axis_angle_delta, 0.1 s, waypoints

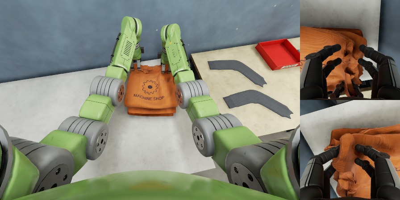R 655 -94 99, 5 0 -100, -100 -1 -5, 23, tips 19 -20 147, 18 19 146, -18 19 146, -18 -19 146. L 659 80 132, 7 0 -100, 100 1 7, 39, tips 19 27 147, 18 -28 147, -18 -28 146, -18 28 147. Base. Head 0 63. Camera 99 0 774, 45 0 -89, 0 -100 0

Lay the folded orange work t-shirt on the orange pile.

right position: -0.1 0.0 0.0; rotation: -0.27 -0.85 0.46 0.2; gripper: 2.3; thumb: 0.0 0.0 0.0; index: 0.0 0.0 0.0; middle: 0.0 0.0 0.0; ring: 0.0 0.1 0.0
left position: 0.3 0.1 -0.1; rotation: 0.13 -0.99 0.04 0.2; gripper: 3.2; thumb: 0.0 -0.4 0.0; index: 0.0 0.4 0.0; middle: 0.0 0.4 0.0; ring: 0.0 -0.4 0.0
base: -0.1 0.0 0.0
